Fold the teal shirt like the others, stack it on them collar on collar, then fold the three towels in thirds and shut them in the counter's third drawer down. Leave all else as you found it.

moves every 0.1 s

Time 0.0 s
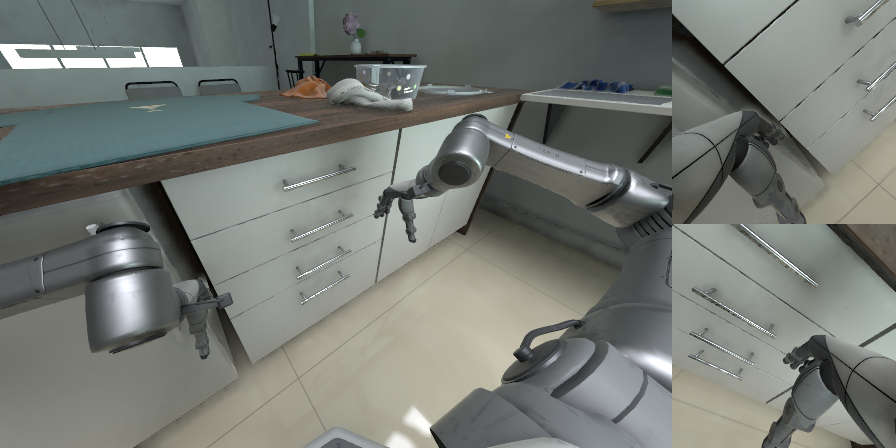C536 R538586368500600500455500589104t509490633i525612635m507613635r489613631e630551316 L433610316500600500545500411104t509510633i525388635m506387635r489387631e362557264 E473536

R500499499 L500499499
E510500
E534500
E568500
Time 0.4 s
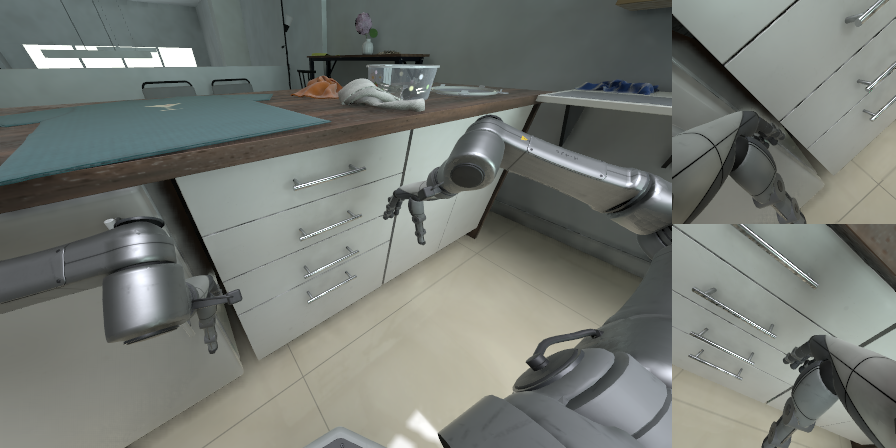C536 R547586365500600500461500592104t509490633i525612635m507613635r489613631e635551306 L439610320500600500539500408104t509510633i525388635m506387635r489387631e365557274 E477536

E600500
E623500
E629500
E619500
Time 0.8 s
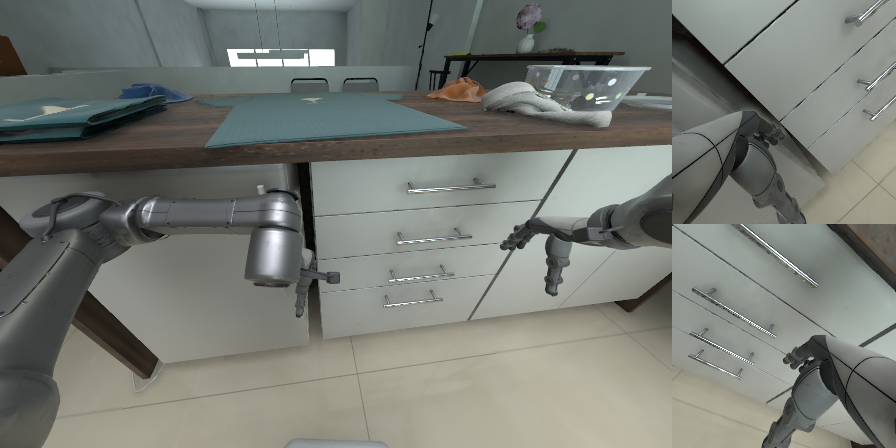C536 R599586333500600500503500600104t509490633i525612635m507613635r489613631e655551243 L482610337500600500497500400104t509510633i525388635m506387635r489387631e396557326 E501536

E592500
E556500
hold
hold
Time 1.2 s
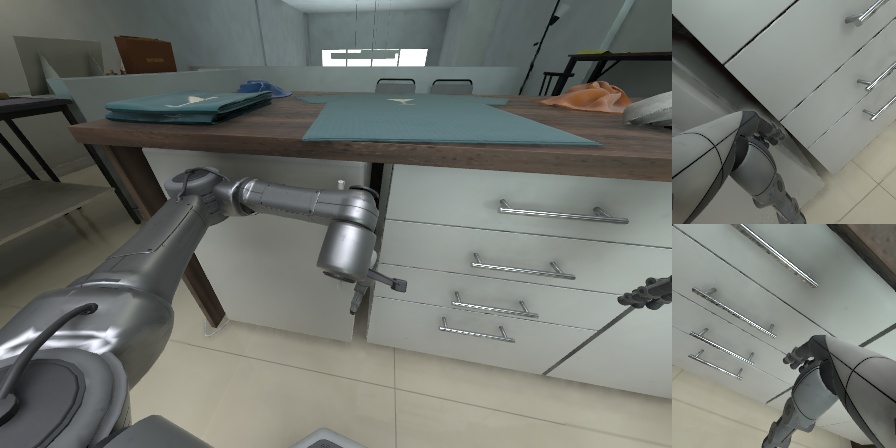C536 R626586296500600500534500594104t509490633i525612635m507613635r489613631e651551193 L517610337500600500466500406104t509510633i525388635m506387635r489387631e431557354 E520536

hold
hold
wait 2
B498500502
B489500512
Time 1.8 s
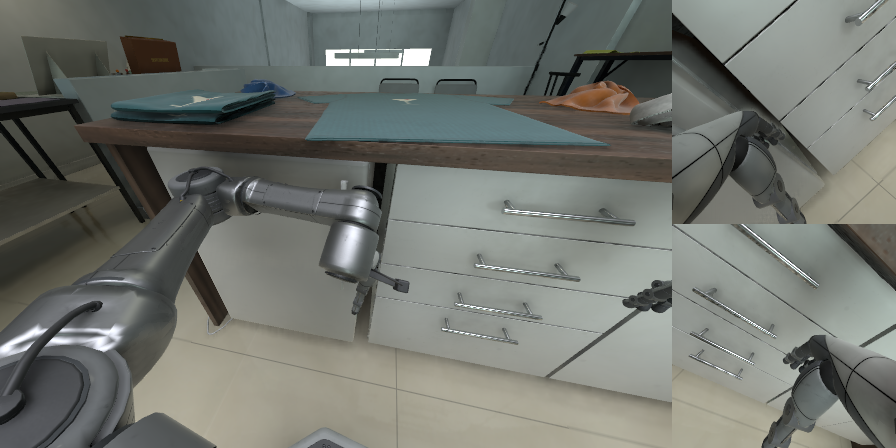C536 R627586295500600500535500594104t509490633i525612635m507613635r489613631e651551192 L518610337500600500465500406104t509510633i525388635m506387635r489387631e432557354 E520536

B474499527
B461499541
B456498545
B462499539
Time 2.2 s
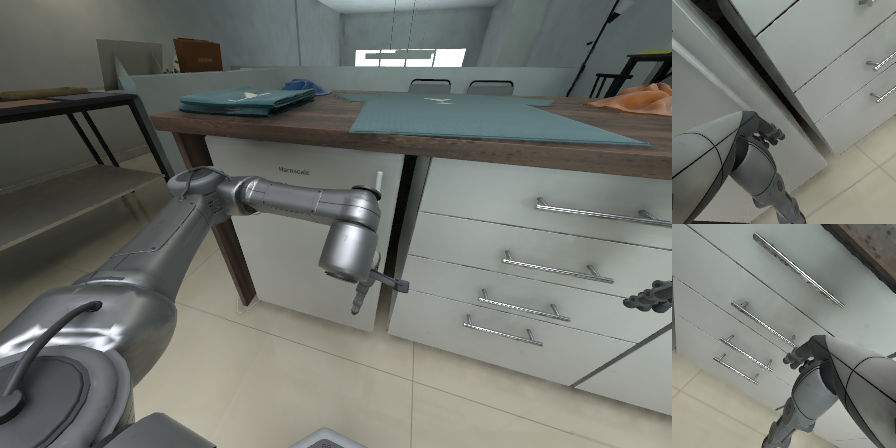C536 R627586295500600500535500594104t509490633i525612635m507613635r489613631e652551192 L518610337500600500465500406104t509510633i525388635m506387635r489387631e435557357 E520536

B477499524
hold
hold
hold
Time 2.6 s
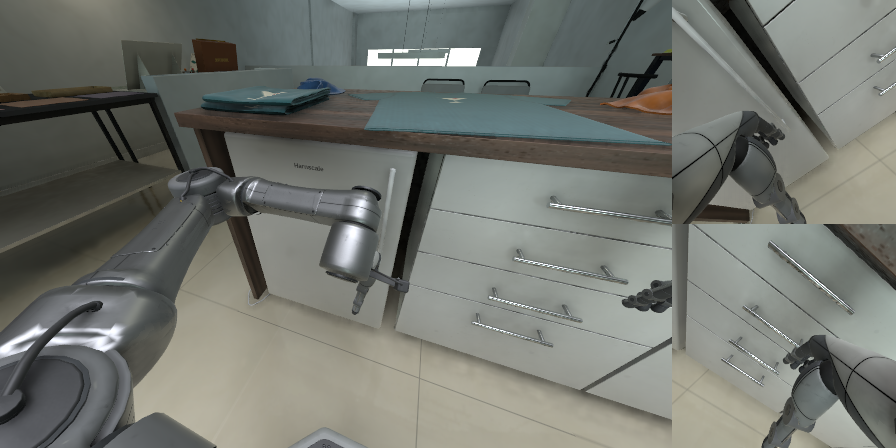C536 R627586296500600500535501594104t509490633i525612635m507613635r489613631e651551193 L518610337500600500465499406104t509510633i525388635m506387635r489387631e432557354 E520536

hold
hold
hold
hold
R499498499
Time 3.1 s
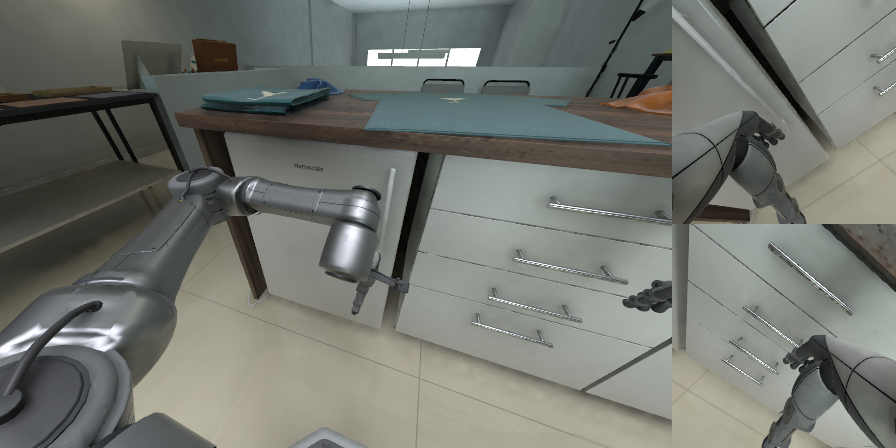C536 R627586295500600500535500594104t509490633i525612635m507613635r489613631e651551193 L518610337500600500465500406104t509510633i525388635m506387635r489387631e432557354 E520536

R499496499e500497501 L499496500e499497500
R499493499e500494501 L499492500e499493500
R499489499e500491501 L499489499e501491499
R500486500e500488501 L499487499e500489499
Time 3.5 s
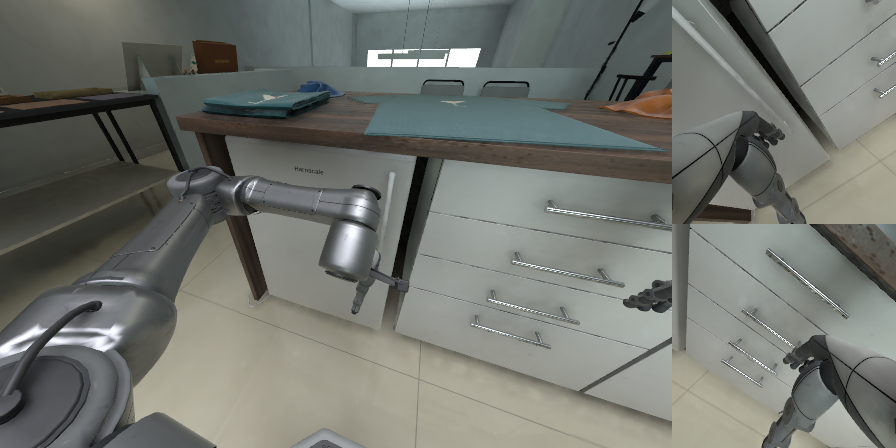C536 R627586295500600500535500594104t509490633i525612635m507613635r489613631e651552192 L518610337500600500465500406104t509510633i525388635m506387635r489387631e432557354 E520536

R500483500e500484501 L500484499e500485500
R499480499e500481501 L500480500e500481500
R499477499e500479501 L499477500e499478500
R499473499e500477501 L499474500e499475500
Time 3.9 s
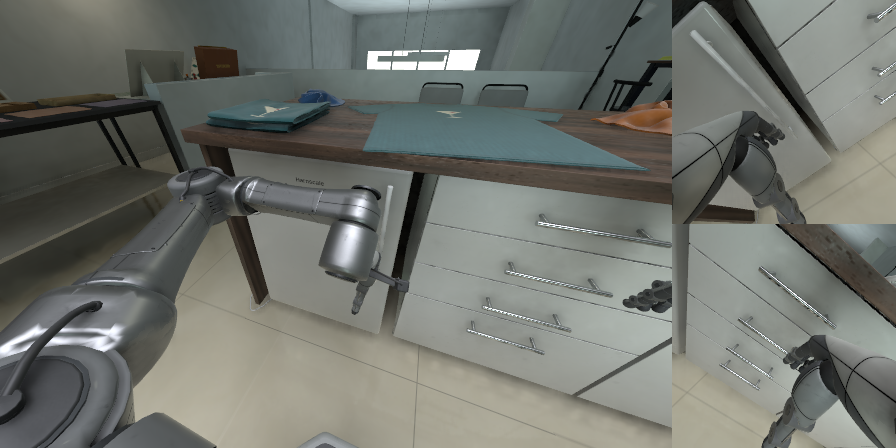C536 R627586295500600500535500594104t509490633i525612635m507613635r489613631e651551193 L518610337500600500465500406104t509510633i525388635m506387635r489387631e432557354 E520536

R499471499e500475502 L499472499e500475500
R499472499e500475502 L499472499e500475500
R499474499e500476501 L499475500e500477500
R499480500e500481501 L500481500e500481499
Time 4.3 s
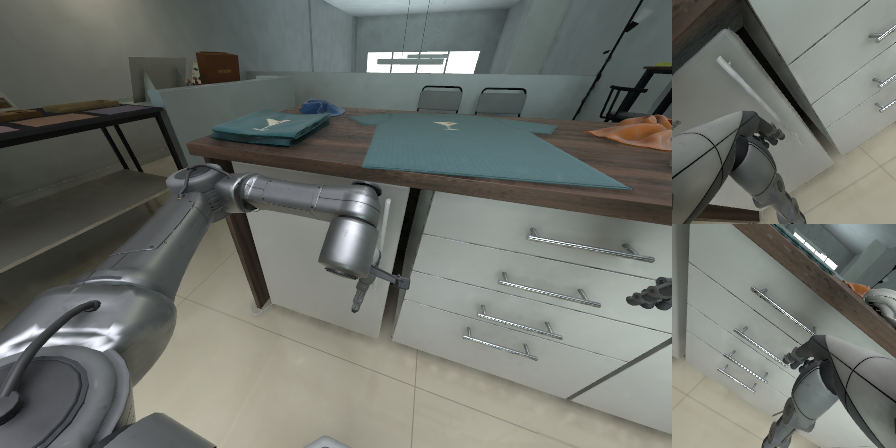C536 R627584295500600500535500594104t509490633i525612635m507613635r489613631e651549193 L518608337500600500465500406104t509510633i525388635m506387635r489387631e432555354 E520536

R500481500e500482501 L500481500e500482499
R500478499e500479501 L499478500e499479500
R499477499e500479501 L499478499e500480500
R499480499e500482501 L499481499e500483500
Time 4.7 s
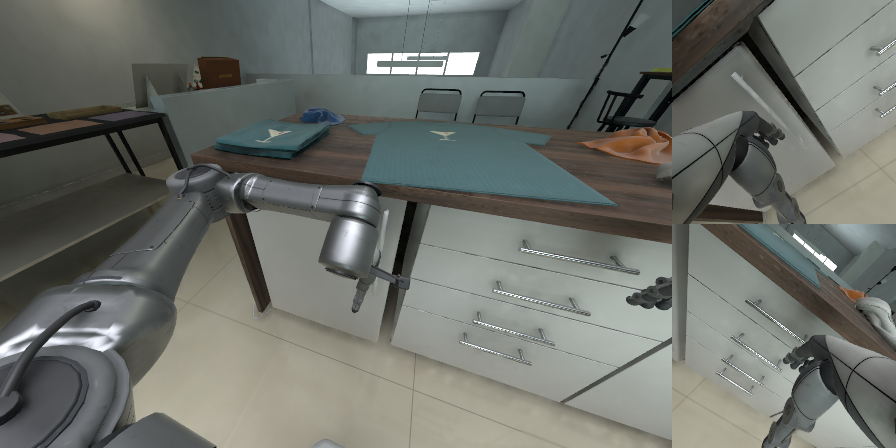C536 R627584296500600500535500594104t509490633i525612635m507613635r489613631e651550193 L518608337500600500465500406104t509510633i525388635m506387635r489387631e432556354 E520536

R499483499e500485501 L499484500e499484499
R499480499e501482501 L499481500e500482500
R499477499e500479501 L499477499e500478499
R499476499e500477501 L499475499e500477500
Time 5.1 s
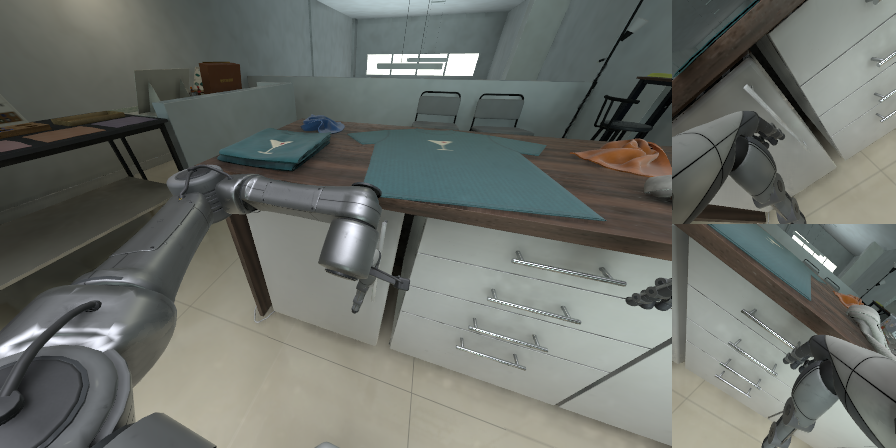C536 R627584295500600500535500594104t509490633i525612635m507613635r489613631e651551193 L518608337500600500465500406104t509510633i525388635m506387635r489387631e432557354 E520536

R499479499e500480501 L499479499e500480500
R499482499e500483501 L499482500e499483499
R499479500e501481502 L499480500e500481500
R499478499e500479502 L499478500e500479499
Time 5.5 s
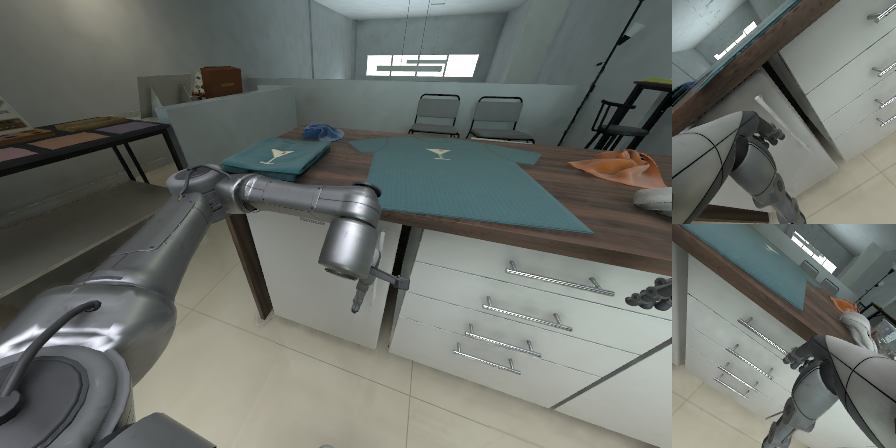C536 R627584295500600500535500594104t509490633i525612635m507613635r489613631e651551193 L518608337500600500465500406104t509510633i525388635m506387635r489387631e432557354 E520536

R499476499e501478501 L499477499e500478500
R499475499e500477502 L499476499e500477500
R499476499e500478501 L499477499e500479500
R499480499e500482501 L499480500e500482499
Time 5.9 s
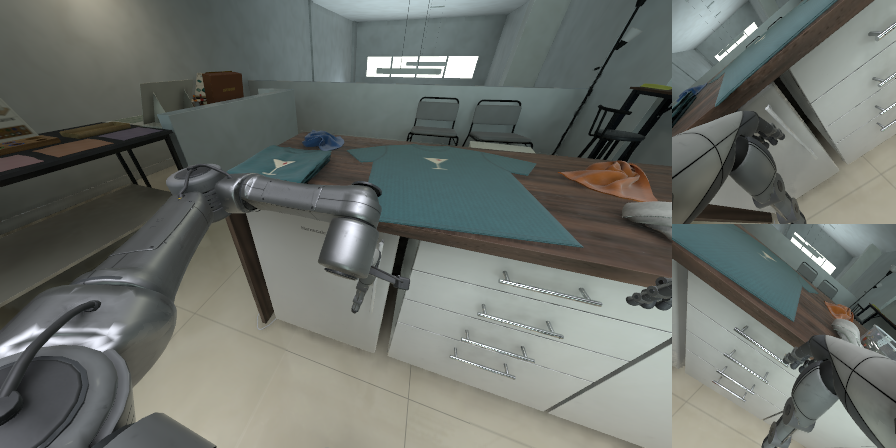C536 R627584295500600500535500594104t509490633i525612635m507613635r489613631e651550193 L518608337500600500465500406104t509510633i525388635m506387635r489387631e432556354 E520536

R499481499e500482501 L499481500e500482499
R499479499e500480501 L500479500e500480500
R499479499e501481501 L499480499e500481500
R499479499e501481502 L499479499e500481500
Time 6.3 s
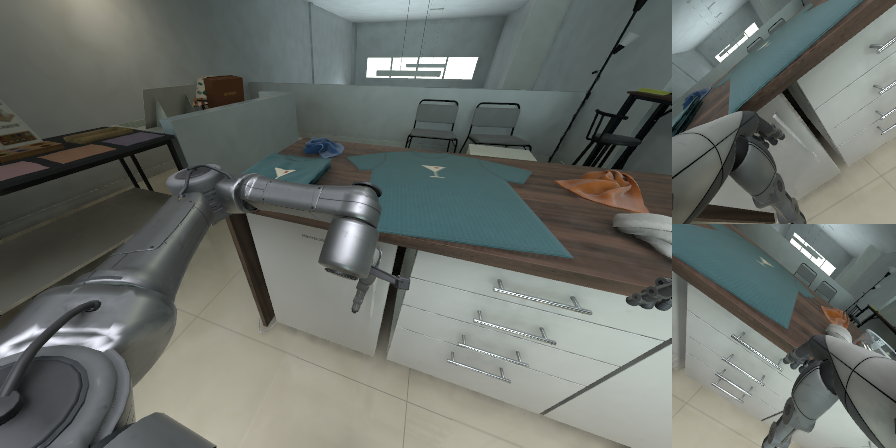C536 R627584295500600500535500594104t509490633i525612635m507613635r489613631e651551192 L518609337500600500465500406104t509510633i525388635m506387635r489387631e432557354 E520536

R499476499e500478502 L499476499e500478500
R499478499e500480501 L499479499e500480500
R499482499e500484501 L499483500e500484499
R499482499e501483501 L499482500e500484500
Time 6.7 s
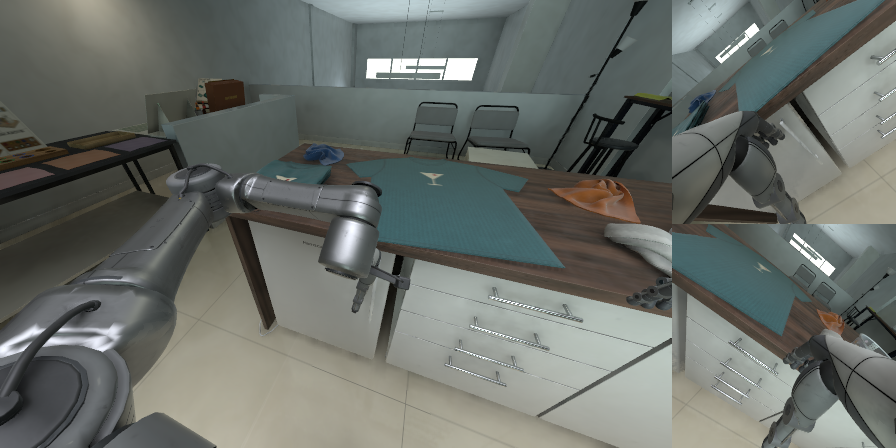C536 R627584295500600500535500594104t509490633i525612635m507613635r489613631e651550192 L518608337500600500465500406104t509510633i525388635m506387635r489387631e432555354 E520536

R499478499e500479502 L499478500e499479500
R499479499e500480502 L499479499e500480500
R499481499e500483502 L499482499e500483500
R499483499e501485502 L499484499e500485500
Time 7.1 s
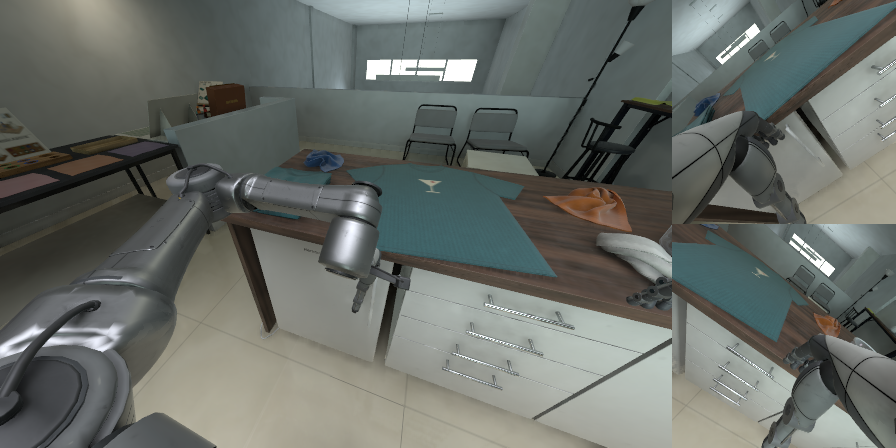C536 R627584295500600500535500594104t509490633i525612635m507613635r489613631e651549192 L518608337500600500465500406104t509510633i525388635m506387635r489387631e432555354 E520536

R499480499e501482501 L499480500e499482500
R499477499e500478501 L499477499e500478500
R498480499e500481501 L498480499e499482499
R499480499e501482502 L498480499e499482500
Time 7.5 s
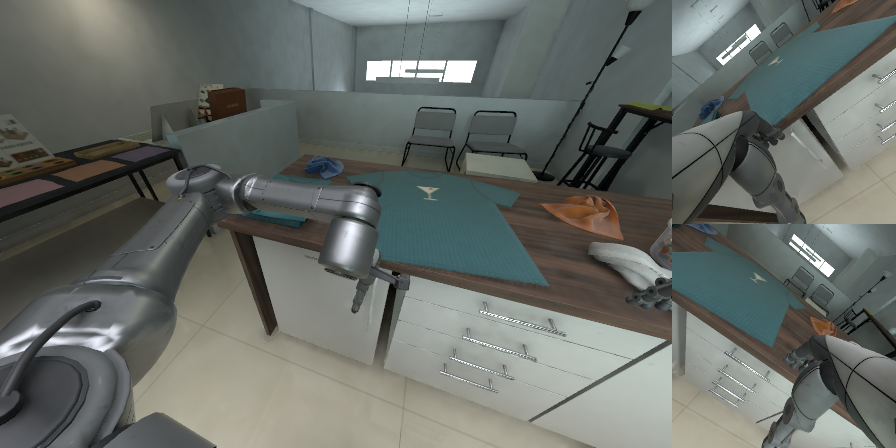C536 R627585295500600500535500594104t509490633i525612635m507613635r489613631e651551192 L517609337500600500465500406104t509510633i525388635m506387635r489387631e432557354 E520536

R499479499e501480501 L499479500e500480500
R499480499e500480501 L499481500e500480499
R499483499e500483501 L499484499e501483499
R499487499e500487501 L499487499e500487500
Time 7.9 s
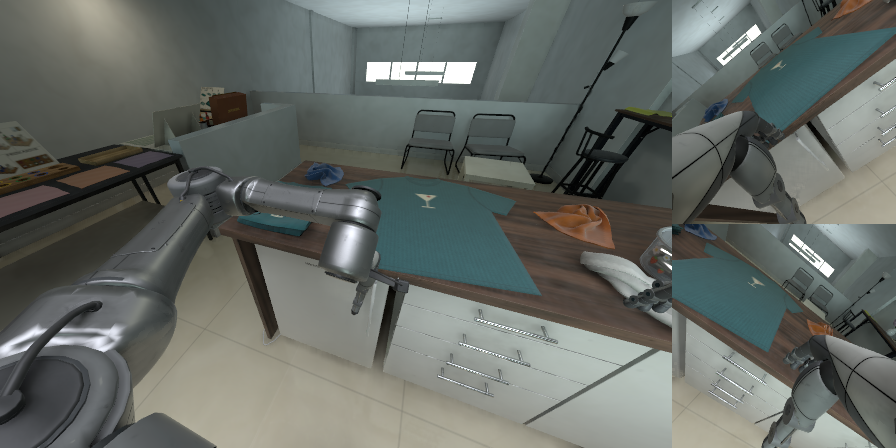C536 R627586295500600500535500594104t509490633i525612635m507613635r489613631e651551192 L518610337500600500465500406104t509510633i525388635m506387635r489387631e432557354 E520536

R499490499e500491501 L499490499e500491500
R499493499e501495502 L499493500e500495500
hold
R498498499
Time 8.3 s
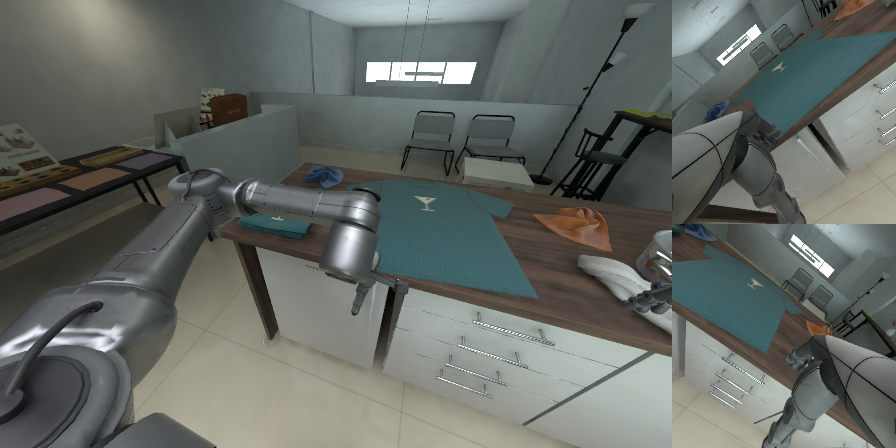C536 R627587295500600500535500594104t509490633i525612635m507613635r489613631e651551192 L518611337500600500465500406104t509510633i525388635m506387635r489387631e432557354 E520536

hold
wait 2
R499498499
R499495499 L499496499
R499491499e500493501 L499492499e500493500
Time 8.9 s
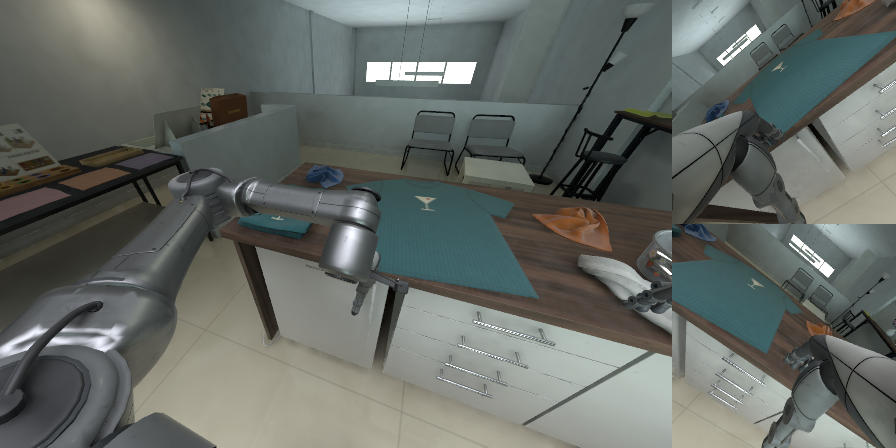C536 R627587295500600500535500594104t509490633i525612635m507613635r489613631e651551192 L518610337500600500465500406104t509510633i525388635m506387635r489387631e432557354 E520536

R499486499e500488501 L499487499e500487500
R499482499e500484501 L498482499e499483499
R499478499e500480502 L498478499e499480499
R499474499e500477502 L499475499e499477500
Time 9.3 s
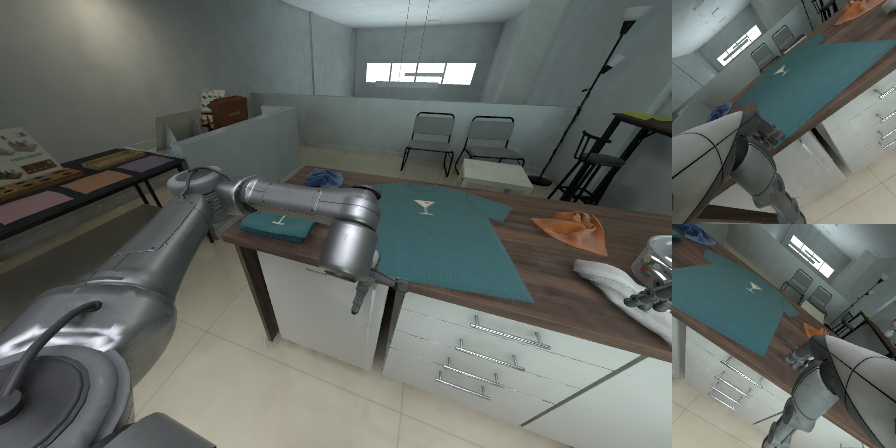C536 R627586295500600500535500594104t509490633i525612635m507613635r489613631e650550192 L517609337500600500465500406104t509510633i525388635m506387635r489387631e432556354 E520536

R499471498e500475502 L499472499e500474500
R499472498e500475502 L499472500e500475500
R498476499e500477502 L499475500e500478499
R498478499e500479502 L499478499e499479500
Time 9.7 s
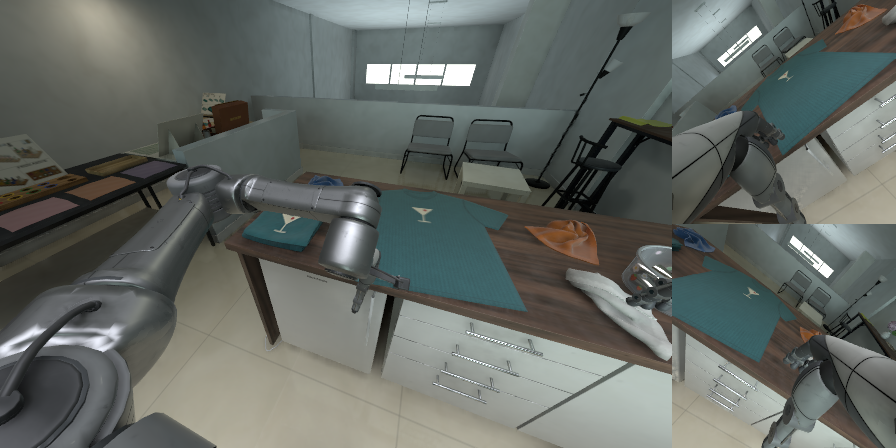C536 R627584295500600500535500594104t509490633i525612635m507613635r489613631e650550192 L518608337500600500465500406104t509510633i525388635m506387635r489387631e432556354 E520536

R499477499e500479502 L499478499e500478500
R499476499e500479501 L498477499e499479499
R499478499e500479502 L498478499e499479499
R498478499e500479501 L499478500e499478499
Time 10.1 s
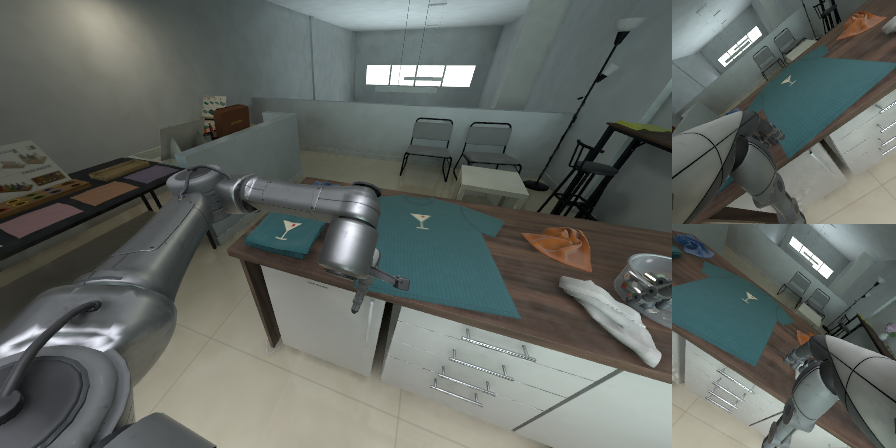C536 R627584295500600500535500594104t509490633i525612635m507613635r489613631e650549192 L517608337500600500465500406104t509510633i525388635m506387635r489387631e432555354 E520536

R498475499e501477501 L499476500e500476500
R499474499e500476502 L499475499e500477500
R499477498e500479501 L498477499e499479499
R499478498e500480501 L498478499e500479499
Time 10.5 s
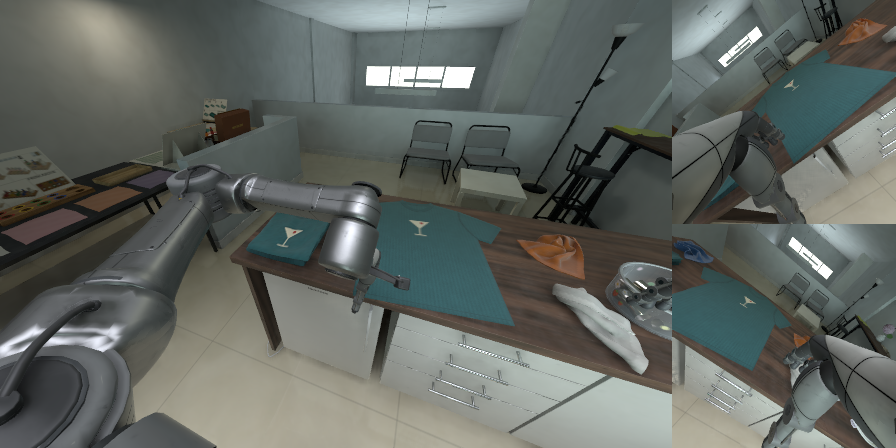C536 R627584295500600500535500594104t509490633i525612635m507613635r489613631e650550192 L518608337500600500465500406104t509510633i525388635m506387635r489387631e432556354 E520536

R499477499e500479502 L499478499e500479500
R499480499e501482502 L499481499e500482500
R498481499e501482502 L499481500e500482500
R498477499e501479502 L499477500e500479500
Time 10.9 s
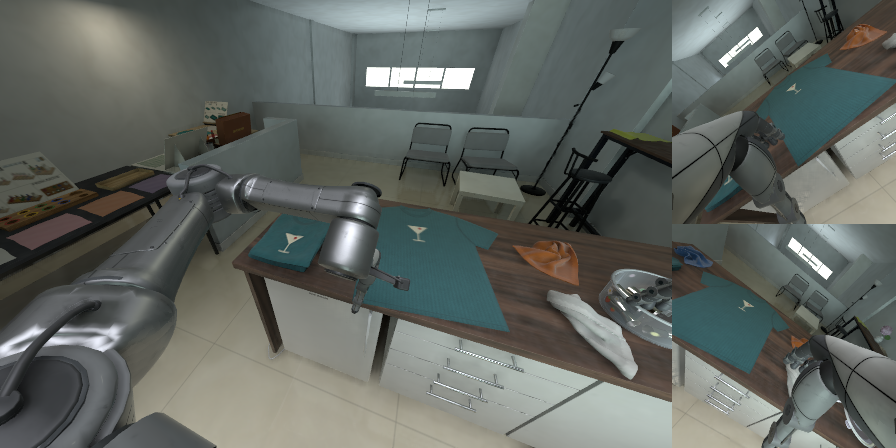C536 R627585295500600500535500594104t509490633i525612635m507613635r489613631e650550192 L518609337500600500465500406104t509510633i525388635m506387635r489387631e432556354 E520536

R498476499e500477502 L498476499e499477499
R499475498e500477501 L498476499e499477500
R499478498e500480501 L498479499e500480499
R499479499e501481502 L499479499e500481500
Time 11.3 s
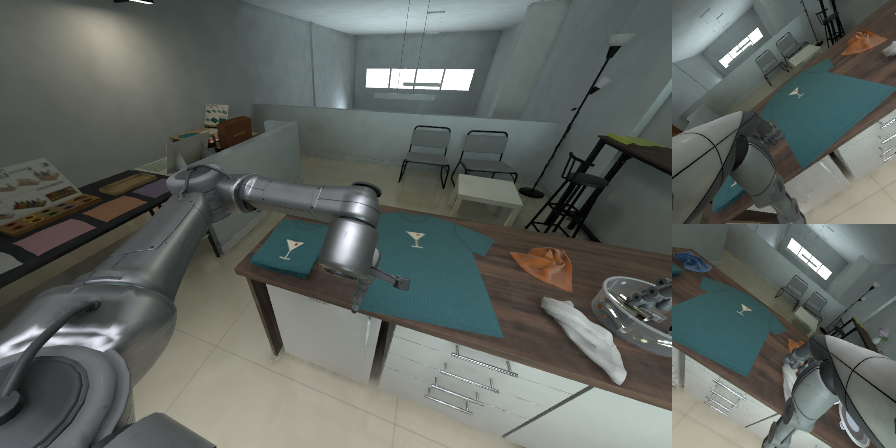C536 R627584295500600500535500594104t509490633i525612635m507613635r489613631e650550192 L518608337500600500465500406104t509510633i525388635m506387635r489387631e432556354 E520536

R498481499e501480502 L499480499e500481500
R498484499e500482501 L499484499e499483500
R498489498e500489501 L498490499e499488500
R499493499 L498494499
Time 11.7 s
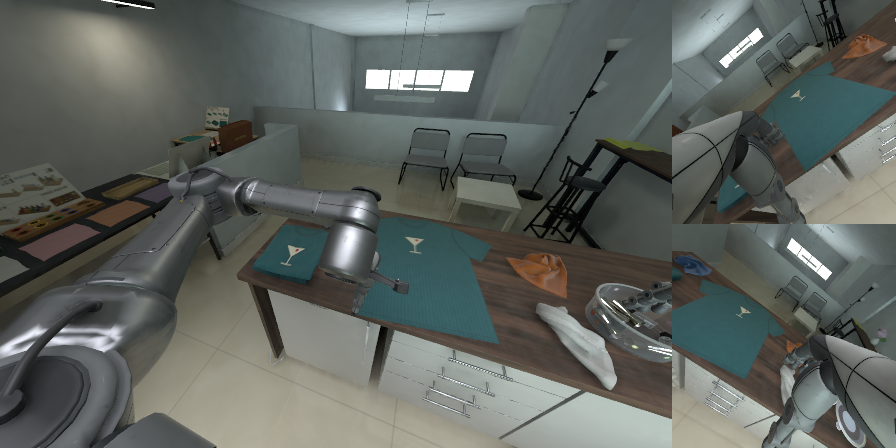C536 R627586295500600500535500594104t509490633i525612635m507613635r489613631e650551192 L518610337500600500465500406104t509510633i525388635m506387635r489387631e432557354 E520536

R499496499
hold
hold
hold
B501500500
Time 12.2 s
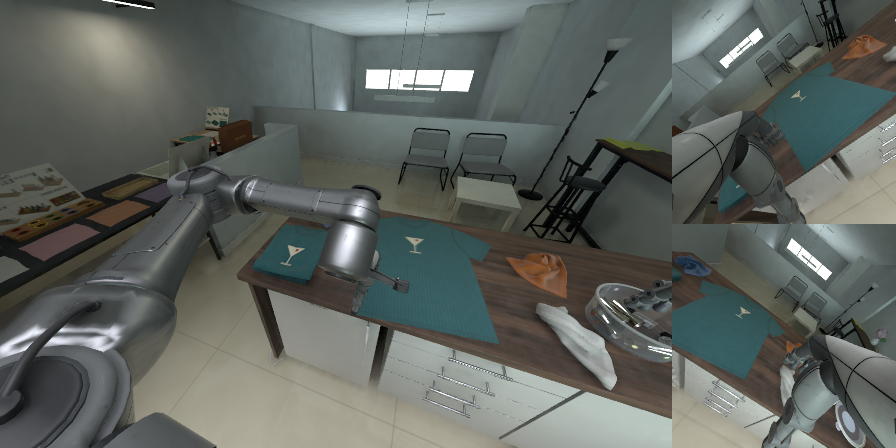C536 R627586295500600500535500594104t509490633i525612635m507613635r489613631e650550192 L517610337500600500465500406104t509510633i525388635m506387635r489387631e431556354 E520536

B505499501
B511496502
B519493503
B527491504
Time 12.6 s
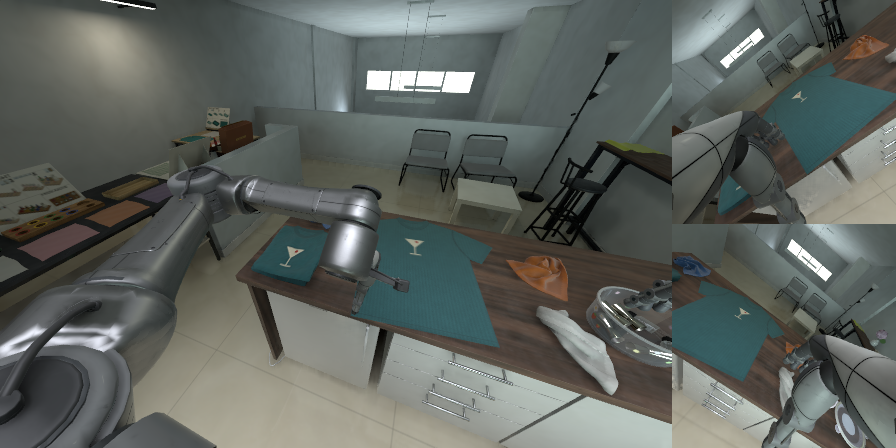C536 R627585296500600500535500594104t509490633i525612635m507613635r489613631e652551193 L518609337500600500465500406104t509510633i525388635m506387635r489387631e433556355 E520536

B535489506
B541488507
B546486507
B550484508
